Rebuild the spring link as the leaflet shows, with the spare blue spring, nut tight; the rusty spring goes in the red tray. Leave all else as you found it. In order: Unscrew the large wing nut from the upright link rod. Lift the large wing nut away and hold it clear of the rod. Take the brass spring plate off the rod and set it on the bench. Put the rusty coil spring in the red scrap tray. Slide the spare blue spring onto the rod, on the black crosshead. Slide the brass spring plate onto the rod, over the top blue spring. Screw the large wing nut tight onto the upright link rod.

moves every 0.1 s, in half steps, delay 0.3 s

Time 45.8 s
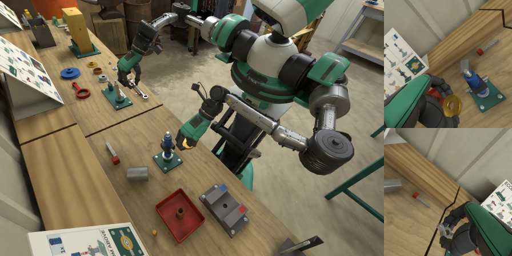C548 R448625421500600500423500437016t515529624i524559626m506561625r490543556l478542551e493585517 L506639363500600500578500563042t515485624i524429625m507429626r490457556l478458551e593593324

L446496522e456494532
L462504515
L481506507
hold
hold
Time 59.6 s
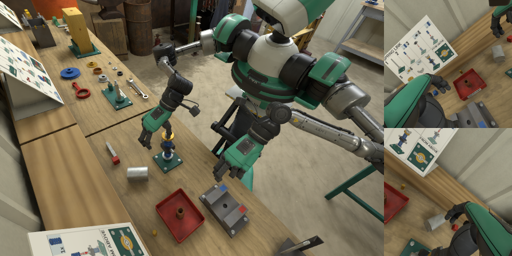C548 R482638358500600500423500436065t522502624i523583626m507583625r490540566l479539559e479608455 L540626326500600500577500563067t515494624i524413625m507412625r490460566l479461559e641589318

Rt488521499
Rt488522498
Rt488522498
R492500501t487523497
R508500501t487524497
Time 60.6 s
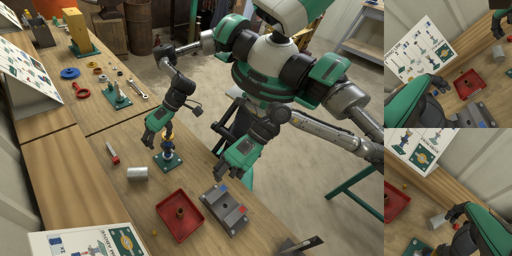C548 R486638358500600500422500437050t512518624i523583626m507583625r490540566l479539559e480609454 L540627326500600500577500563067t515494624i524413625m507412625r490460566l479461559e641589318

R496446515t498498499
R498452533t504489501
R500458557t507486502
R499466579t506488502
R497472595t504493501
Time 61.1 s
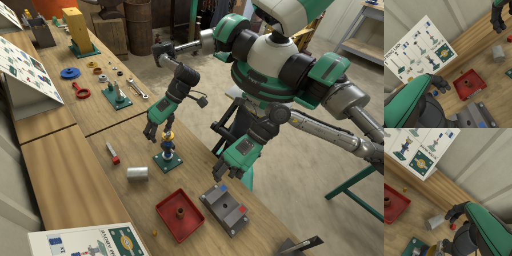C548 R487627360500600499423500437042t507525622i523583626m507583625r490540566l479539559e478604454 L539627326500600500577500563067t515494624i524413625m507412625r490460566l479461559e641589318

R496478602
R496484600
R497490591
R499494579
R499496563
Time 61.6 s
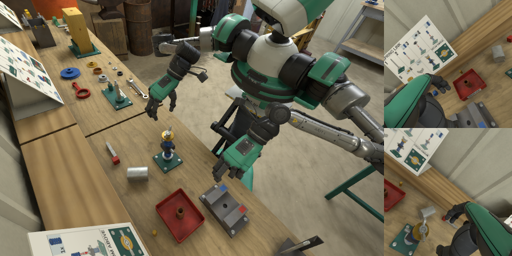C548 R486620382499600499423499437056t515512624i523583626m507583625r490540566l479539559e477601476 L540627326500600500577500563067t515494624i524413625m507412625r490460566l479461559e641589318

R499498549
R498500531
R500502514
hold
hold
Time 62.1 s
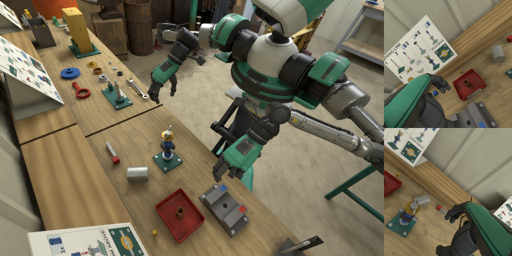C548 R485619399499600499423499437056t515511624i523583626m507583625r490540566l479539559e480597493 L540627326500600500577500563067t515494624i524413625m507412625r490460566l479461559e641589318

R500498500
hold
hold
hold
hold
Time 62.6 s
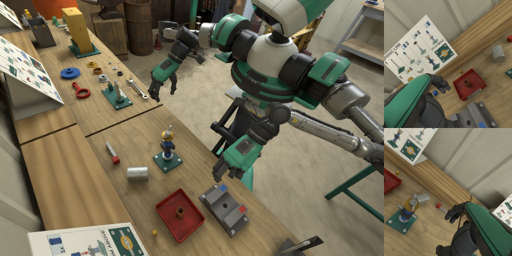C548 R485619400500600500423500437056t515511624i523583626m507583625r490540566l479539559e480597494 L540627326500600500577500563067t515494624i524413625m507412625r490460566l479461559e641589318

hold
hold
hold
hold
hold
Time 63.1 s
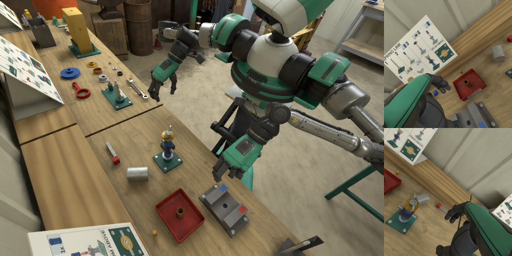C548 R485619400500600500423500437056t515511624i523583626m507583625r490540566l479539559e480597494 L540627326500600500577500563067t515494624i524413625m507412625r490460566l479461559e641589318

done
